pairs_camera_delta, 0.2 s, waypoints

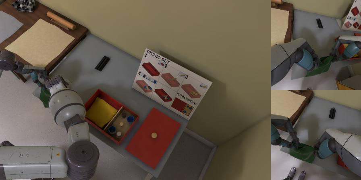R -460 26 1306, -49 55 68, 48 -48 74, 0, tips 21 48 154, 30 64 155, 5 59 154. L -546 -23 1325, 37 88 31, -49 47 -73, 0, tips 20 -45 153, 30 -61 154, 5 -57 153. Base. Camera 1287, 1 -45 -90

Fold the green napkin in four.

R: position x=+29 y=-27 z=+45 rotation rx=+0.0 ry=-0.1 rz=+0.5 thumb thumb_x=+5 thumb_y=+32 thumb_z=-13 index index_x=-1 index_y=-23 index_z=-10 middle middle_x=+2 middle_y=-8 middle_z=-5 | L: position x=+28 y=-26 z=+44 rotation rx=-0.5 ry=-0.7 rz=-0.2 grip=+1 thumb thumb_x=+4 thumb_y=-27 thumb_z=-11 index index_x=-1 index_y=+20 index_z=-9 middle middle_x=+2 middle_y=+7 middle_z=-4 | base forward=+0 left=+0 turn_left=+0.0
